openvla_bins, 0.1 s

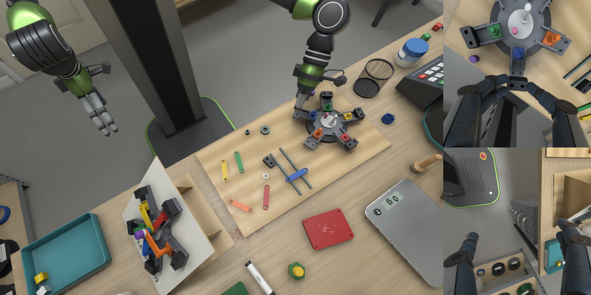R -318 -92 661, 22 63 75, 45 61 -65, 126, tips 0 -75 146, 12 74 147, -12 74 147. L 232 -136 710, 8 41 91, -41 84 -35, 28, tips 0 23 146, 12 -22 147, -12 -22 147. Base. Camera 697, -8 -42 -90

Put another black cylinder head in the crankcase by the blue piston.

128 128 128 128 128 128 255 128 128 128 128 128 128 128 128 128 128 129 130 128 128 128 27 128 128 128 128 128 128 128 128 128 128 128 128
